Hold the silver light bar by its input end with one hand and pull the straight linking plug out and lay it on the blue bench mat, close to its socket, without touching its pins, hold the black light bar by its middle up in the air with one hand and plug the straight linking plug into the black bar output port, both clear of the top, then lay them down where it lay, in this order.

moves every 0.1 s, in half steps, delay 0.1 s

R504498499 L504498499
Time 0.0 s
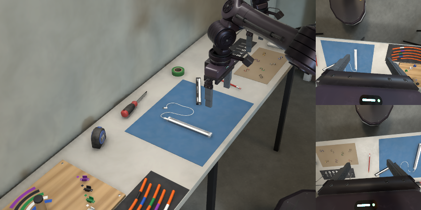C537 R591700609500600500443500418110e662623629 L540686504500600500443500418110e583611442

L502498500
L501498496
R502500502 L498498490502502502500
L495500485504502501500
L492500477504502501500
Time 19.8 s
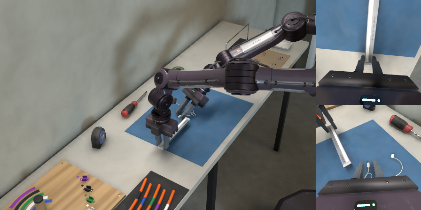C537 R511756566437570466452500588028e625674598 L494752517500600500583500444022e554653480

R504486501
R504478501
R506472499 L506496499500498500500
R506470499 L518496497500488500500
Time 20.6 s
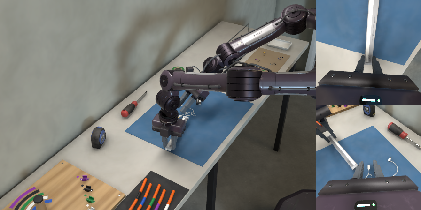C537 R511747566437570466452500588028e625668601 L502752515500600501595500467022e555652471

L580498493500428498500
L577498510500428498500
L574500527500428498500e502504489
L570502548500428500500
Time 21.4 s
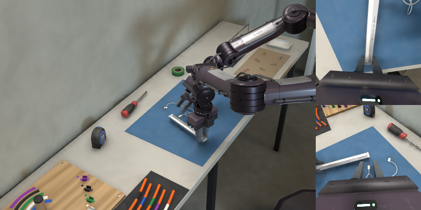C537 R511747566437570466452500588028e625668602 L532753529500600500573500568022e556656463

L530514539502466502500
L518514521502482500500
L508510509500492500500
hold
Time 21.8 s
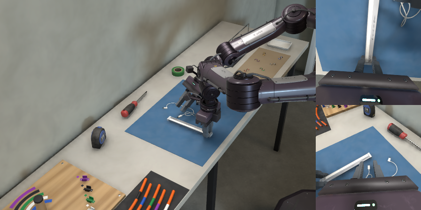C537 R511747566437570466452500588028e625668601 L537757537500600500556499583022e555659470

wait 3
L502498500
L500498500
hold
hold
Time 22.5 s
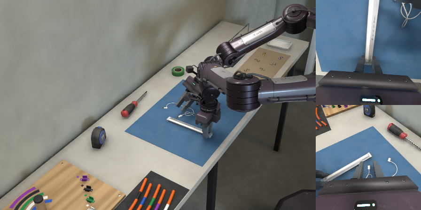C537 R511747566437570466452500588028e625668601 L537757537500600500555500583022e554659471

hold
R504502499 L502498502500500500521
R504510499500502500500
R504518497500506502500
R502522498500506502500
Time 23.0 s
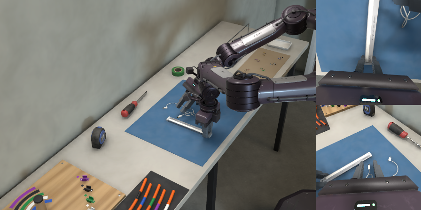C537 R511749566437570466453500588028e625669601 L537757537500600500555500583022e554659471

R502522498500504500500 L504488499
R504522499 L504476499
R504516501500502502500 L502462500
R504512501 L504454499e501468504
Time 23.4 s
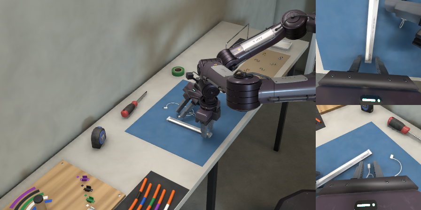C537 R511754566436570468456500590028e625673599 L537754537500600500555500583043e554658470

R504506501 L504458499e501466506
R504502499 L502470500e501478508
L504486499
L502494500
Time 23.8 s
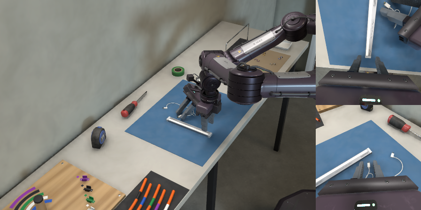C537 R511756566435569469456500590028e625674598 L537746537500600500555500583043e555652470

hold
hold
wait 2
R502498500500500500472
hold
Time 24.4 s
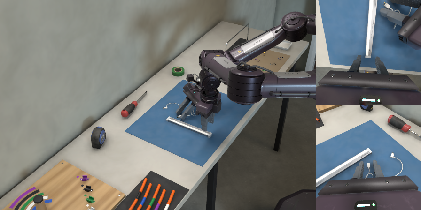C537 R511756566435569469456500590028e625674598 L537746537500600500555500583043e555652470

hold
R504496501
hold
hold
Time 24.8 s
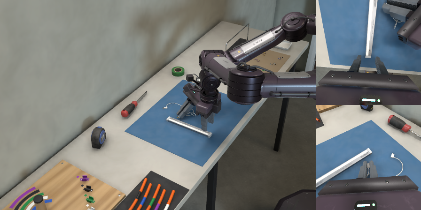C537 R511756566435569469456500590007e625674598 L537746537500600500555500583043e555652470

hold
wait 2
R509486502
R516474507500502500500
R528462517500506500500
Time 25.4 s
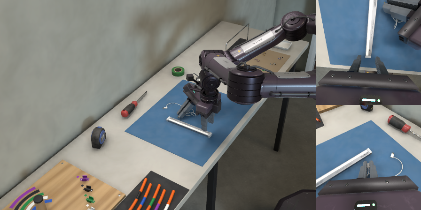C537 R511755566435569469456500590007e625673599 L537746537500600500555500583043e555652470

R543456527500508498500
R557456534500512498500
R568464536500516498500 L503496504
R575472533501520496500e541462556 L497496515502506502500
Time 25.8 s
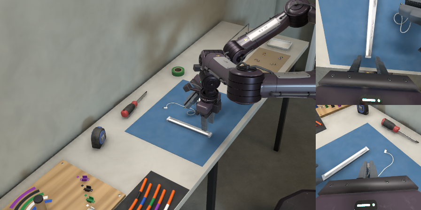C537 R519746571434570473463500593007e631664612 L537746537500600500555500583043e555652470

R578476524501524496500 L488494533504514501500
R580482514502528498500 L476492559508526501500
R580486506502532500500 L469490585511538502500
R581490497500534502500 L465488598513544502500
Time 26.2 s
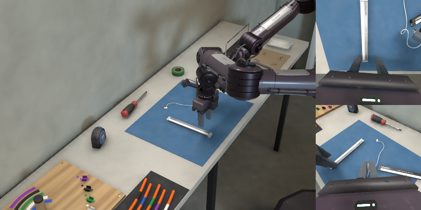C537 R536741577431571486480500598007e641657625 L534745545500600504564497576043e555651475

R584492491501534504500 L466490604515544503500
R583492487501534506500e507504507 L476492604515544505500
R583492487501536506500 L491494605514544508500
R581492487501534506500 L505500607514542508500
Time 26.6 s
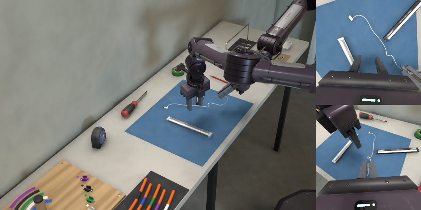C537 R554738576428569505506499600007e646657629 L526743568501599514586492550043e556652493

R573492487501530508500 L518504609514542508500
R555494490501522508500 L526508607514540510500
R535496492501514506500 L531512604514538510500
R517500495500508502500 L532518596512534510500
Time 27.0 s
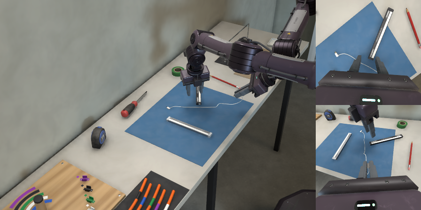C537 R569736574427565521527500596007e645663628 L529744592502597523598494519043e562655512

L527522580510530508500
L518522554507520507500
L511520528505510505500
L506512509
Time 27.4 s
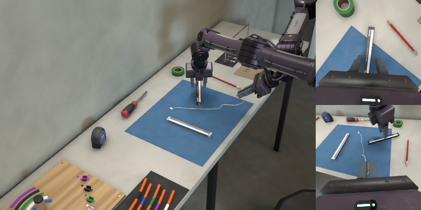C537 R571737573427564523530500595007e644666627 L534749610502596530600499496043e572661527

hold
hold
hold
hold
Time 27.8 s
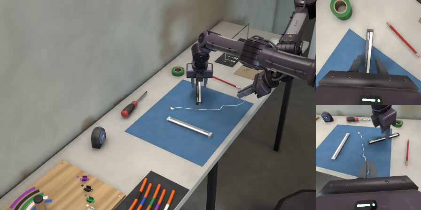C537 R571737573427564523530500595007e644666627 L534751612502595531600500494043e574663528

hold
R501498496 L503498493
R499498494 L504498491
hold
hold
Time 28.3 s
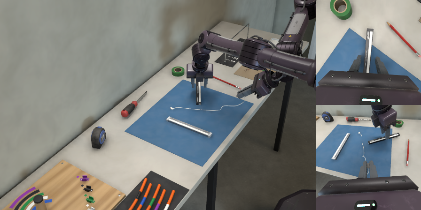C537 R571737573427564523530500595007e644667626 L534751611501595531600500494043e573662527

hold
L503504495500502500500
L501510496
L499516496
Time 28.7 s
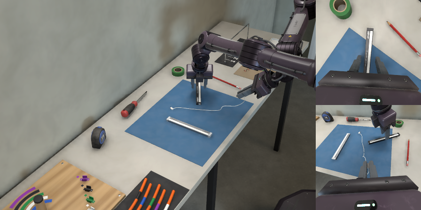C537 R571737573427564523530500595007e643667626 L534752611502595531600500494043e573662527

L501518496
L503516495
L504512497502502500500
L503510495
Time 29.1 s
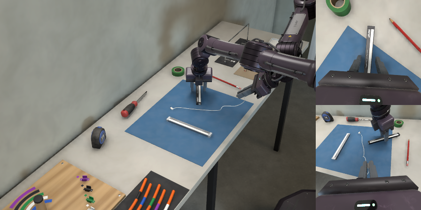C537 R571737573427564523530500595007e643667626 L534756611502595531600500493043e575666529

L503506495500500500500
hold
hold
hold
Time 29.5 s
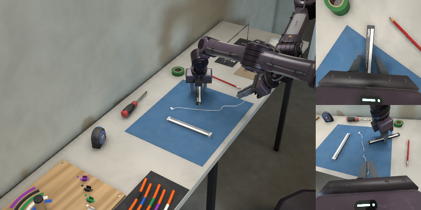C537 R571737573427564523530500595007e643667626 L534757611502595531600500493042e575667530

L503500495500500500460
L503498495500500500460
L503498495500500500460
hold
L503498495500500500466
hold
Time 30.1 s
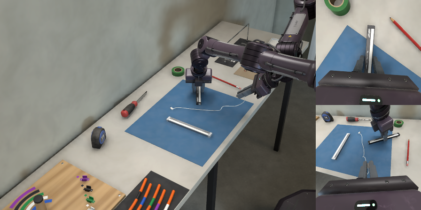C537 R571737573427564523530500595007e643667626 L534757611502595531600500493022e575667529

hold
hold
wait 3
L505480493500498500500
L504462491500492500500
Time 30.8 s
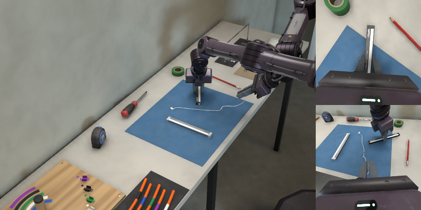C537 R571737573427564523530500595007e643667626 L534757611502595531600500493021e575667530

L505446481498480498500
L506440468493466497500
L506450456491448498500
L509468448491436498500
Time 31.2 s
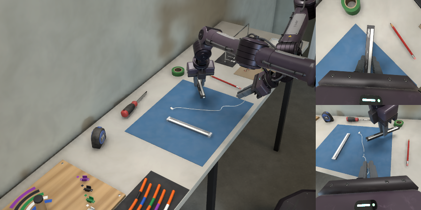C537 R571737573427564523530500595007e643667626 L534745607497596528599499514021e569658523

L508480444494432499500
L508486446496430501500e479494463
R500498500 L508488446498430502500e484494468
R496498501 L508488446501430504500e487498474
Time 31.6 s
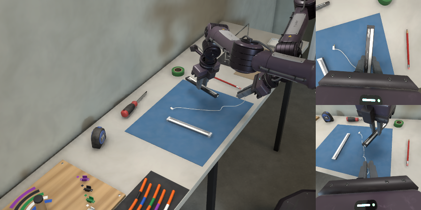C537 R571737573427564523530500595007e643667626 L536741595484597520578500562021e563655512

R491498504 L509488450503432504500e489504476
R487496504 L507488452505438505500e491506483
R487496504 L506492464503454506500e497502492
R487498504 L506494477503470504500
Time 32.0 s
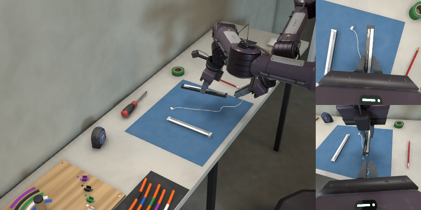C537 R568737574427564523530500595007e643665626 L537738584473595512540500592021e559654505

R491498504 L504496489502484502500
R494498501
hold
hold
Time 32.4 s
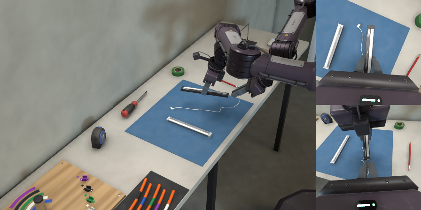C537 R566737575427564523530500595007e643665626 L537738582471595510530499595021e559654504

L502498498
hold
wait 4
L502498502
L503498504
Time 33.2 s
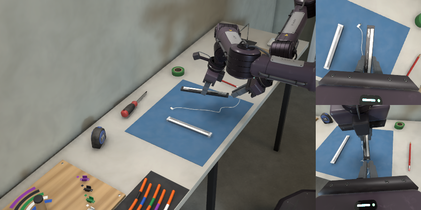C537 R566737575427564523530500595007e643665626 L537738582471595510531499595021e559654504

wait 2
L502498498
hold
R500498500
hold
R496496503
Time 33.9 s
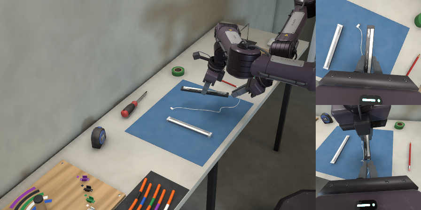C537 R566737575427564523530500595007e643664626 L537738583471595510531499595021e559654505

R492496503
R491498504
R491498504
R489496504
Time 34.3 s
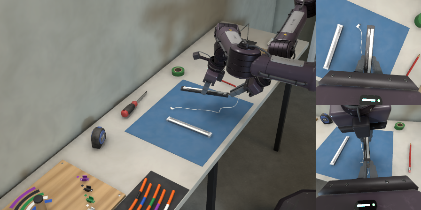C537 R564737575427564523530500595007e643664626 L537738583470595510531499595021e559654505

R485496505
R487496504
R489496504
R491496504
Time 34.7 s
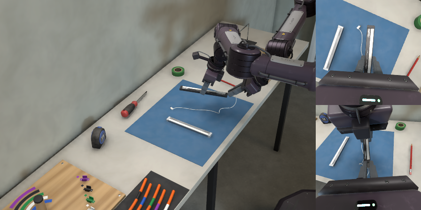C537 R562737576428565523530500595007e643663626 L536738583469595510530499595021e559654504

hold
hold
R489496504
R487496506
hold
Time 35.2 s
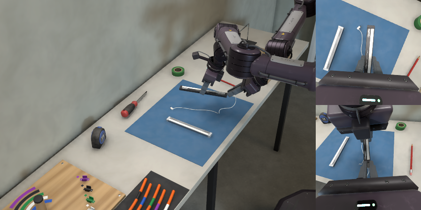C537 R561737576428565523530500595007e643663626 L536738583469594511530499595021e559654504

R491494506
hold
hold
R491496504504502509500
R491496504504502513500
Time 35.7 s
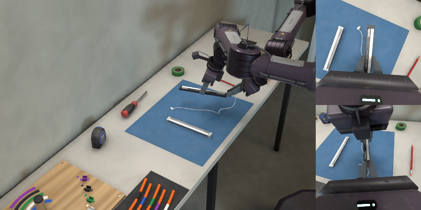C537 R561737576427565523530500595007e643663626 L536738583469594511530499595021e559654504

R492496503505502515500
R493496505504502513500
hold
R492496503501502506500
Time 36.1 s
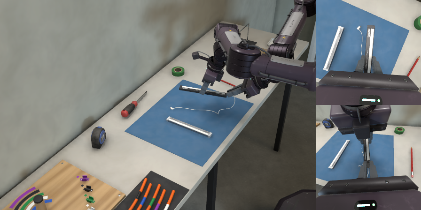C537 R561737576423558525530499595007e643663626 L536738583469594511530499595021e559654504

hold
hold
R494494503
R498494502
R504496501
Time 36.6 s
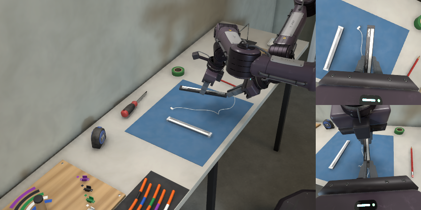C537 R561737576422557525530500595007e643663626 L536738583469595511530499595021e559654504

R508496499
R508498499
R508498497
hold
